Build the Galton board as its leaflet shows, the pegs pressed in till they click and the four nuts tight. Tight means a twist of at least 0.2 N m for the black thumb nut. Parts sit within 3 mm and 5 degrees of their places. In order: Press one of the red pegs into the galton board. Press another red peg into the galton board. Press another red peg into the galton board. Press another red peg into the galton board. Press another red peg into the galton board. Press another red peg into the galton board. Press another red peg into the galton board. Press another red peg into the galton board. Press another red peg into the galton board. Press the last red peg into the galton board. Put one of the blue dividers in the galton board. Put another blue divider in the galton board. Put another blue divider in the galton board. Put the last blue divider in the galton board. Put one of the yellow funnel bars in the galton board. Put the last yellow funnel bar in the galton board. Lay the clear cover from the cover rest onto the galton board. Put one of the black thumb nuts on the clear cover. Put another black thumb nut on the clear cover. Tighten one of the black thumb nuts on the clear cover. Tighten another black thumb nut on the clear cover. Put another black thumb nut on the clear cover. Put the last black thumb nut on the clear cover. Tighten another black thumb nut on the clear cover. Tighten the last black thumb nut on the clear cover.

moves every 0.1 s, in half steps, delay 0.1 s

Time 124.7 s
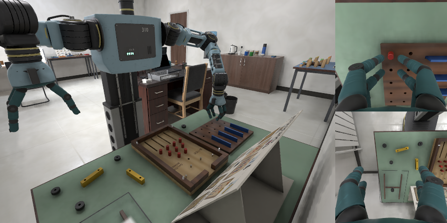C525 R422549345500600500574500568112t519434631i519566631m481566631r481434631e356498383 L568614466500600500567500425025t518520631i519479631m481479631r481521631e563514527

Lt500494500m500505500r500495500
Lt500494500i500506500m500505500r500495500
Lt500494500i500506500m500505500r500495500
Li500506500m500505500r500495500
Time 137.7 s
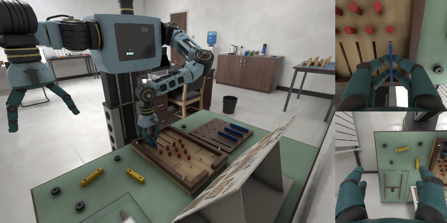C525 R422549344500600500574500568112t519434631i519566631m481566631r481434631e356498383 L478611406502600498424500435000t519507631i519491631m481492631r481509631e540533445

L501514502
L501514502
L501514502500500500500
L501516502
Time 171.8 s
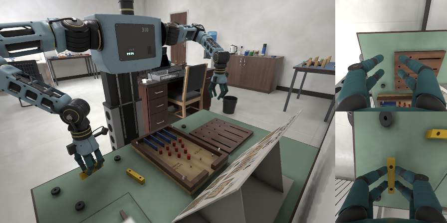C525 R432607364501600500580499440009t519487631i519513631m481513631r481487631e370507364 L572587483500600499565500424030t518523631i519477631m481477631r481523631e546499548

R638458549500526500500e604542431
R652470552498526501500e635548423
R657476554501526502500
R658476558500526500500
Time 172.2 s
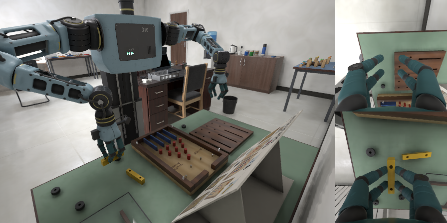C525 R455601372500600500571500430009t519488631i519513631m481513631r481487631e388514353 L573587483500600500565500424030t518523631i519477631m481477631r481523631e546499548

R659478559499526498500
R660478561499526498500
R660478561501526497500e669534497
R659478559501528497500e667526513
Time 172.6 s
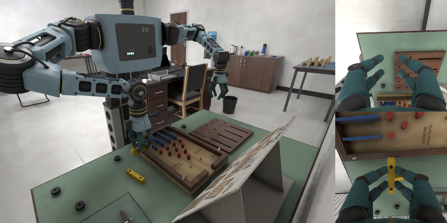C525 R480598381499600500560500420009t519488631i519513631m481513631r481487631e415522348 L573587483500600500565500424030t518523631i519477631m481477631r481523631e546499548

R659478559501528497500
R658478558499528498500
R656478556499526496500
R649478555499524496500
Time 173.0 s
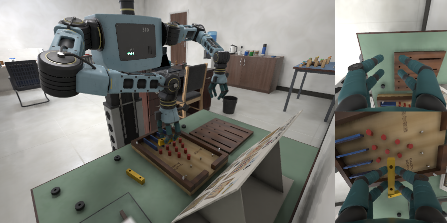C525 R506595390499600500547500412009t519488631i519513631m481513631r481487631e441525354 L573587483500600500565500424030t518523631i519477631m481477631r481523631e546499548

R631482549500522496500e616502566
R613484541500518496500
R587488530500514496500
R565490522
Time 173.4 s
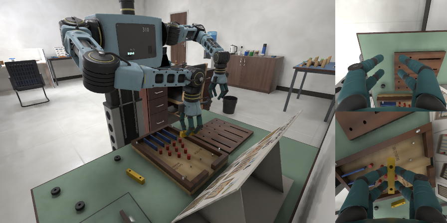C525 R526593397499600500537500407009t519488631i519513631m481513631r481487631e458525364 L573587484500600499565500424030t518523631i519477631m481477631r481523631e546499548

R537494513
R517496504499502498500
R504498500
hold
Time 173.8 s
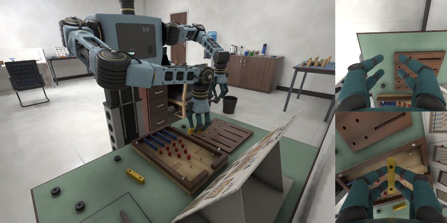C525 R531592399500600500535500406009t519488631i519513631m481513631r481487631e461525368 L573587484500600499565500424030t518523631i519477631m481477631r481523631e546499548

R497500499499500498500
R497500499
B501500500
B508498500
B521494500
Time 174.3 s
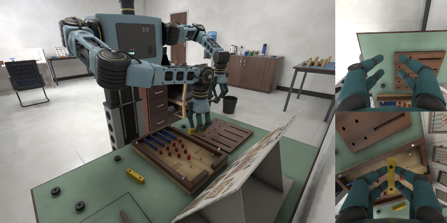C525 R531592399500600500535499406009t519488631i519513631m481513631r481487631e462525367 L573587483500600499565500424030t518523631i519477631m481477631r481523631e547499547

B532491500
B536490500
B531492500
B518495500
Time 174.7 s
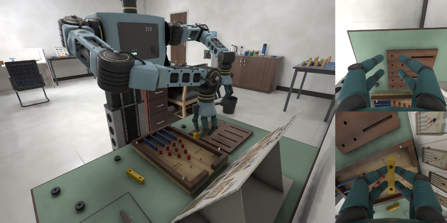C525 R537592386500600500535500406009t519488631i519513631m481513631r481487631e468525354 L579587471500600500565500424030t518523631i519477631m481477631r481523631e553499534

hold
hold
hold
hold
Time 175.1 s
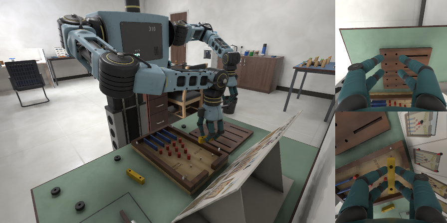C525 R538591385501600499535499406009t519487631i519513631m481513631r481487631e469525353 L580587470500600499565499424030t518523631i519477631m481477631r481523631e553499534

hold
hold
hold
hold
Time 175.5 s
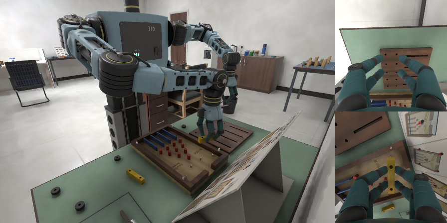C525 R539592383500600500535500406009t519488631i519513631m481513631r481487631e469525353 L581587468500600500565500424030t518523631i519477631m481477631r481523631e554499533

hold
hold
hold
R497520499
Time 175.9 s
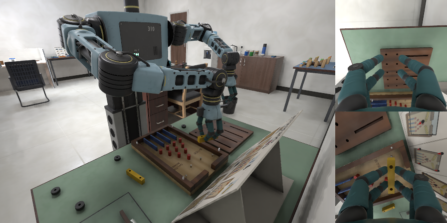C525 R538592384500600500535499406009t519488631i519513631m481513631r481487631e469525353 L580587469500600499565500424030t518523631i519477631m481477631r481523631e554499533

R497542499
R496568500
R495582498500500500500
R497580497
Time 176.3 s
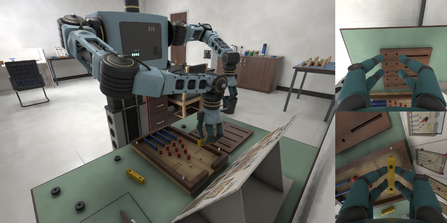C525 R538599384500600500535500406009t519488631i519513631m481513631r481487631e469529355 L580587469500600499565500424030t518523631i519477631m481477631r481523631e554499533

R497566499
R497540499
R496520501
hold
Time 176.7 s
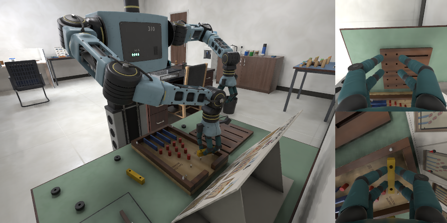C525 R538609383500600500535500406009t519488631i519513631m481513631r481487631e469533358 L580587469500600499565500424030t518523631i519477631m481477631r481523631e554499533

hold
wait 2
R498500501
R501502502497500499500
R501506502
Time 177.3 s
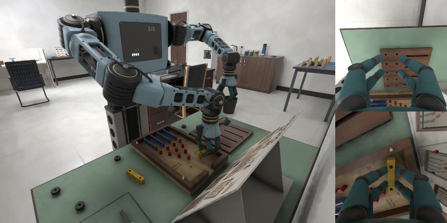C525 R538610384500600500535500406009t519488631i519513631m481513631r481487631e469533358 L580587469500600499565500424030t518523631i519477631m481477631r481523631e554499533

R499508503
R498512501
R498512501
R497514499
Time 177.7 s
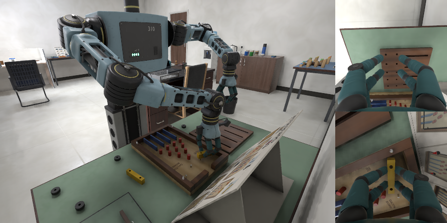C525 R539611384500600499535499406009t519488631i519513631m481513631r481487631e469534359 L580587469500600499565500424030t518523631i519477631m481477631r481523631e554499533

R497514499
R496514500
R496512501
hold
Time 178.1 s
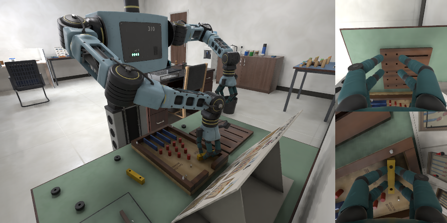C525 R538614384500600499535499406009t519488631i519513631m481513631r481487631e470535360 L580587469500600499565500424030t518523631i519477631m481477631r481523631e554499533

R498504501
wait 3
R498500501t500506498i500490496m500490497r500509497
R498498501t500501500i500501500m500501500r500501500
R498496501t500498500i500502500m500502500r500498500
R497496499t500496500i500504500m500504500r500496500
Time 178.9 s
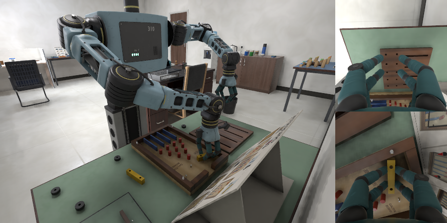C525 R538614384500600499535499406011t519487631i519515631m481514631r481487631e470535360 L580587469500600499565500424030t518523631i519477631m481477631r481523631e554499533

R497492499t500489500i500510500m500510500r500489500
R497488499t500486500i500512500m500513500r500486500
R496474500500494500500t500490500m500510500r500490500e502484488
R491460499500488500500i500505500m500505500e499476481
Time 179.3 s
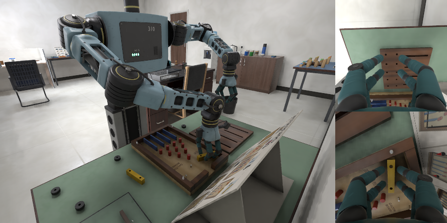C525 R539613384501600499535499406033t519475631i519524631m481524631r481476631e469534359 L580587469500600499565500424030t518523631i519477631m481477631r481523631e554499533

R474454493500468500500
R449454486500450500500
R419468476500428500500
R395482469501414502500
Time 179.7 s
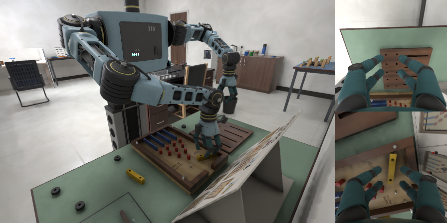C525 R534606383501600498552498414038t519473631i519527631m481527631r481473631e465530352 L580587469500600499565500424030t518523631i519477631m481477631r481523631e554499533

R380494464501406502500e413472427
R373498462501402502500
R371500463501400504500
R371500463501400504500
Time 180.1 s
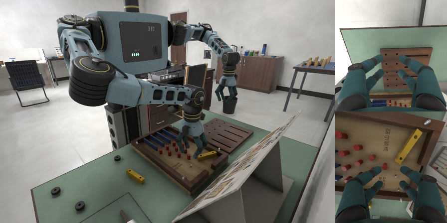C525 R517605377502600499587497450038t519473631i519527631m481527631r481473631e450526340 L580587469500600499565500424030t518523631i519477631m481477631r481523631e554499533

R371500463501400504500
R371500463501400504500
R371500463499400503500e396458470
R371502463499400503500e394454477
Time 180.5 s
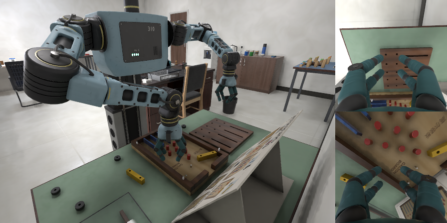C525 R497605371502600500600498502038t519473631i519527631m481527631r481473631e433520334 L580587469500600499565500424030t518523631i519477631m481477631r481523631e554499533

R371502463499400503500
R374504464500402504500
R393520469500408504500
R416538479501418502500
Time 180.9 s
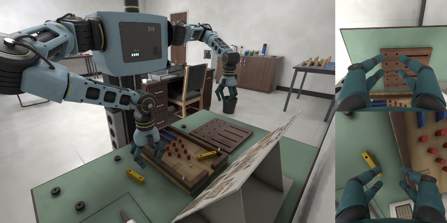C525 R477605365501600500585499553038t519473631i519527631m481527631r481473631e416514332 L580587469500600499565500424030t518523631i519477631m481477631r481523631e554499533

R447550486501440502500
R472548494501462502500
R488534498499480503500
R496518500
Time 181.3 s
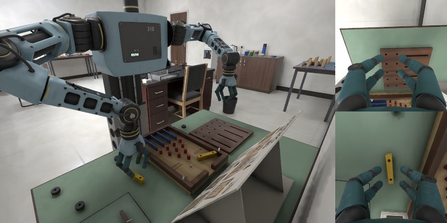C525 R469612363500600501563499578038t519473631i519527631m481527631r481473631e413515333 L580587469500600499565500424030t518523631i519477631m481477631r481523631e554499533

hold
hold
hold
hold
R497512499t500506500i500494500m500494500r500506500
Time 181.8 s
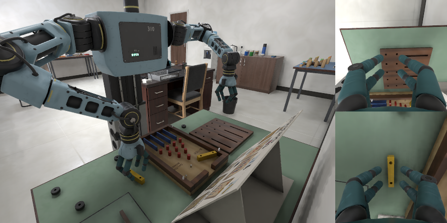C525 R469614363500600500561500579038t519473631i519527631m481527631r481473631e413515333 L580587469500600499565500424030t518523631i519477631m481477631r481523631e554499533

R496526500t500512500i500488500m500488500r500512500
R496532500t500512500i500488500m500487500r500512500
R496530501t500511500i500488500m500488500r500512500
R498520501499500498500t500504499i500494498m500493498r500506498
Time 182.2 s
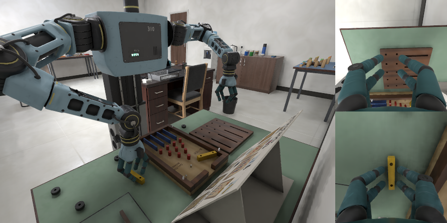C525 R468617363499600500561500579017t519484631i519517631m481516631r481483631e414517333 L580587469500600499565500424030t518523631i519477631m481477631r481523631e554499533

Rt500504500i500496500m500496500r500504500
R498506501t500504499i500494498m500494498r500506498
Rt500509497i500487495m500487495r500513495
Rt500513494i500480491m500480491r500520491
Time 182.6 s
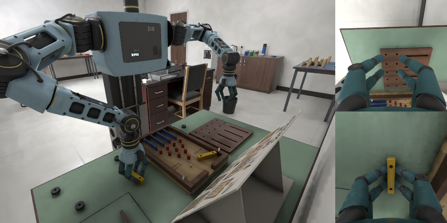C525 R468619363500600500561500579010t519487631i519513631m481513631r481486631e415518333 L580587469500600499565500424030t518523631i519477631m481477631r481523631e554499533

Rt500512494i500481491m500481491r500519491
Rt500511495r500518492
R498500501t500511495
R498486501500496500500
R498468501500488500500e483490500
R498446501500472500500e474480500
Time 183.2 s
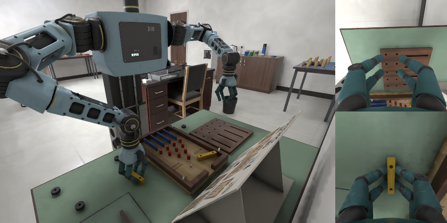C525 R468618363500600500560500580009t519487630i519513631m481512631r481487631e414517333 L580587469500600499565500424030t518523631i519477631m481477631r481523631e554499533

R503432501500452500500
R527428502500432500500
R553434503500418500500
R581454504500408500500
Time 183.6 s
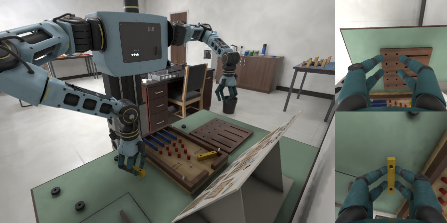C525 R470608363500600500537500593009t519487630i519513631m481512631r481487631e413513333 L580587469500600499565500424030t518523631i519477631m481477631r481523631e554499533

R599474506500404500500
R608488507500404500500
R613494507500404500500e618490505
R613498507500404500500e617488512
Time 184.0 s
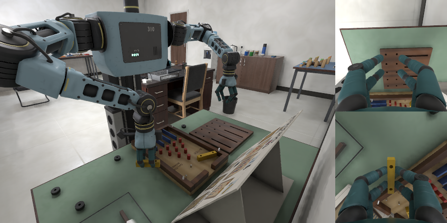C525 R486604363500600500487500599009t519487630i519513631m481512631r481487631e429511332 L580587469500600500565500424030t518523631i519477631m481477631r481523631e554499533

R613498507499402498500e611496520
R613498507499402498500e603498526
R610498506499404498500
R599504506499412498500
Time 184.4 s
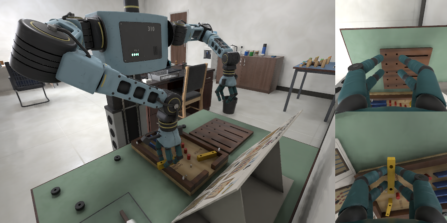C525 R504604364499600500438499578009t519487630i519513631m481512631r481487631e447511335 L580587469500600500565500424030t518523631i519477631m481477631r481523631e554499533

R584514505499424498500
R555524504499444498500
R529530502499464498500
R509524501501480497500
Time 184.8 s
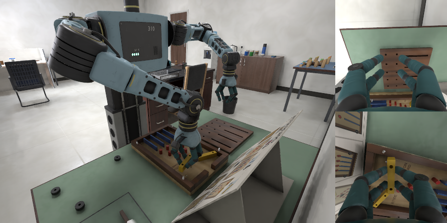C525 R517606365499600500412499548009t519487630i519513631m481512631r481487631e456514340 L580587469500600499565500424030t518523631i519477631m481477631r481523631e554499533

hold
R497506499
R497502499499500498500
hold
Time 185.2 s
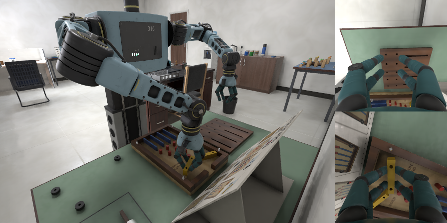C525 R518609365500600501410500543009t519487630i519513631m481512631r481487631e457515340 L580587469500600499565500424030t518523631i519477631m481477631r481523631e554499533

hold
R496500500
R496504500501498502500
R496508500
R497512499501496502500
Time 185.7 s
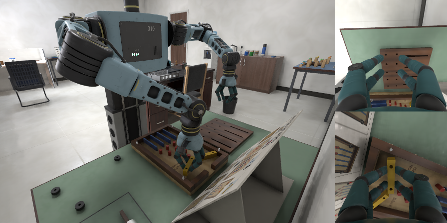C525 R518609365500600500409500542009t519487630i519513631m481512631r481487631e457515341 L580587469500600499565500424030t518523631i519477631m481477631r481523631e554499533

R497514499501498502500
R497514499
R498514501
R498514501
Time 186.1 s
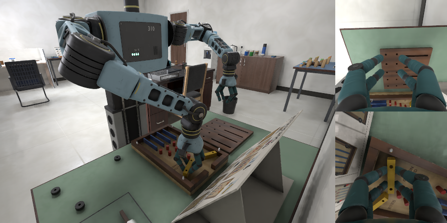C525 R518612365499600501409498541009t519487630i519513631m481512631r481487631e457517341 L580587469500600499565500424030t518523631i519477631m481477631r481523631e554499533

R498514501
R496514501
R498510501
R497506499
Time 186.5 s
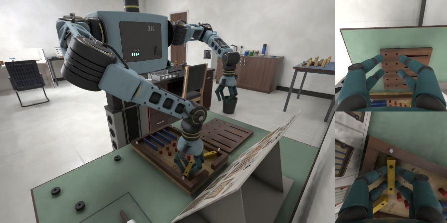C525 R518614365498600501409498541009t519487630i519513631m481512631r481487631e458518342 L580587469500600499565500424030t518523631i519477631m481477631r481523631e554499533

hold
R497502499
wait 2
R497500499t500506498i500489496m500489496r500511496
R497498499t500501500i500499500m500499500r500501500
R497496499t500498500i500502500m500502500r500498500
R497494499t500496500i500504500m500504500r500496500
R497492499t500491500i500509500m500510500r500491500
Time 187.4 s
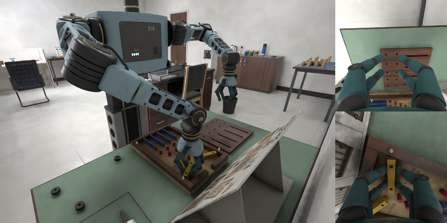C525 R518614365499600501409498541013t519486631i519515631m481514631r481485631e458518342 L580587469500600499565500424030t518523631i519477631m481477631r481523631e554499533

R498488501t500480500i500520499m500521499r500480500
R496474501t500483500i500517500m500517500r500483500
R494460496t500489500i500511500r500489500e491474488
R481452473e474464478
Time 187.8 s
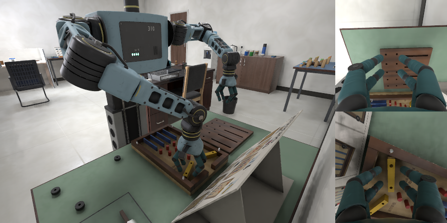C525 R518612365499600501409498541046t519469631i519531631m481531631r481469631e457516341 L580587469500600499565500424030t518523631i519477631m481477631r481523631e554499533

R464454443e456462470
R445468410r500499500e430468463
R430480384e417476464
R420492368500508500500e412484468
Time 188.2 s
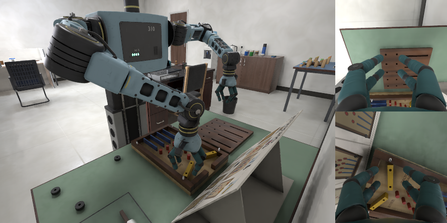C525 R513605355499600501409499541050t519466631i519533631m481533631r481467631e448511336 L580587469500600499565500424030t518523631i519477631m481477631r481523631e554499533

R415496362500518500500e410486473
R414498360500528500500
R413498358500532500500
R413498358497536499500
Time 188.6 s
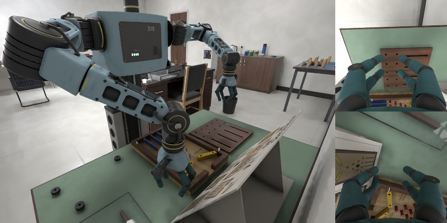C525 R500605334499600501413499550050t519466631i519533631m481533631r481467631e433509332 L580587469500600499565500424030t518523631i519477631m481477631r481523631e554499533

R413500358497536499500
R416500363497536499500e452500498
R420500370497534499500
R429498386498530501500
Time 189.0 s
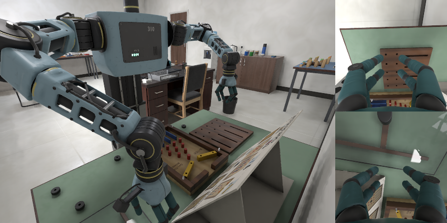C525 R487605311500600501425499566050t519466631i519533631m481533631r481467631e424509331 L580587469500600499565500424030t518523631i519477631m481477631r481523631e554499533

R440500403498526501500
R457508431498518501500
R472514457
R485514478
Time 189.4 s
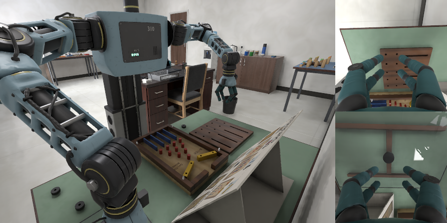C525 R478605296500600501434500575050t519466631i519533631m481533631r481467631e422511332 L580587469500600499565500424030t518523631i519477631m481477631r481523631e554499533

R493508492497502499500
hold
hold
hold
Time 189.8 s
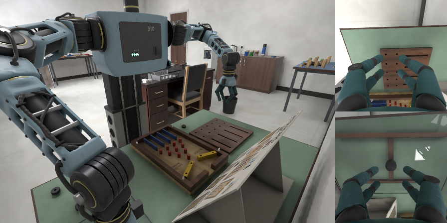C525 R477607295501600500435500576050t519466631i519533631m481533631r481467631e422512332 L580587469500600499565500424030t518523631i519477631m481477631r481523631e554499533

R500516500t500506500i500494500m500494500r500506500
R500530500t500512500i500488500m500488500r500512500
R500540500499500503500t500512500i500488500m500488500r500512500
R500536500t500512500i500487500m500487500r500512500
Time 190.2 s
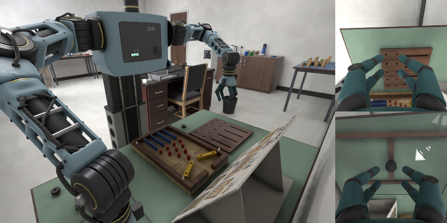C525 R477610294500600500435500576036t519474631i519527631m481527632r481473631e424514332 L580587469500600499565500424030t518523631i519477631m481477631r481523631e554499533

R498526501t500503500i500497499m500496499r500504499
Rt500507498i500489497m500489497r500511497
Rt500514494i500476489m500478490r500522490
Rt500522489i500465481m500467482r500532482
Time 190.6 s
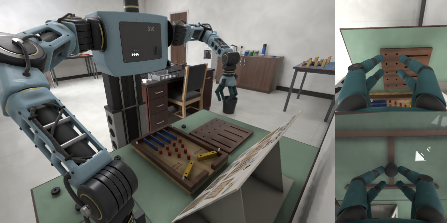C525 R477614294499600499435500576023t519481631i519520631m481517630r481483630e426516332 L580587469500600499565500424030t518523631i519477631m481477631r481523631e554499533

Rt500522490i500465481r500526485
Rt500523490i500464481m500480489r500520489
Rm500481489r500519489
hold
Rm500481488
R498496501
R499480503
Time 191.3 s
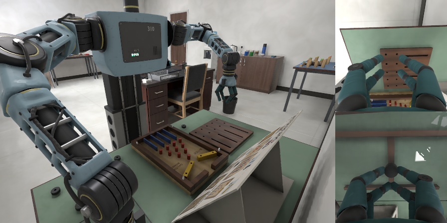C525 R477614294499600499435500576021t519482630i519519631m481505626r481495626e426516332 L580587469500600499565500424030t518523631i519477631m481477631r481523631e554499533

R499458503e485472495
R492426507e467456492
R481408516e448442495
R456416537
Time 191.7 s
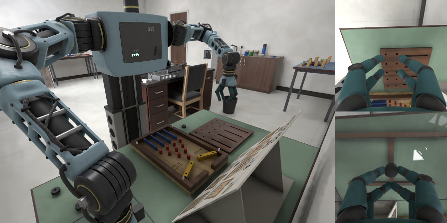C525 R476605295500600499435501576021t519482630i519519631m481505626r481495626e421510331 L580587469500600500565500424030t518523631i519477631m481477631r481523631e554499533

R431440560
R414468577
R411484589
R418494602
